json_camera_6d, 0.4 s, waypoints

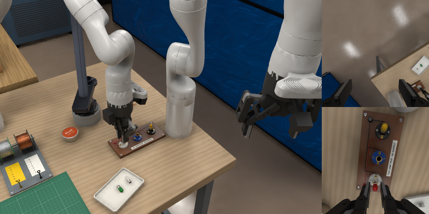R -123 87 972, -3 77 63, 69 48 -55, 20. L 218 48 605, -2 77 63, -100 0 -2, 85. Camera 748, 2 -77 -64
{"right": {"position": [-0.123, 0.087, 0.972], "rotation": [0.728, -0.420, 0.542, 0.685, 0.475, -0.552], "gripper": 0.020}, "left": {"position": [0.218, 0.048, 0.605], "rotation": [0.014, 0.635, -0.772, -1.000, -0.005, -0.022], "gripper": 0.085}}

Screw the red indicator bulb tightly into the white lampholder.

{"right": {"position": [-0.123, 0.086, 0.972], "rotation": [0.289, -0.605, 0.742, 0.957, 0.201, -0.208], "gripper": 0.020}, "left": {"position": [0.218, 0.048, 0.605], "rotation": [0.014, 0.635, -0.772, -1.000, -0.005, -0.023], "gripper": 0.085}}
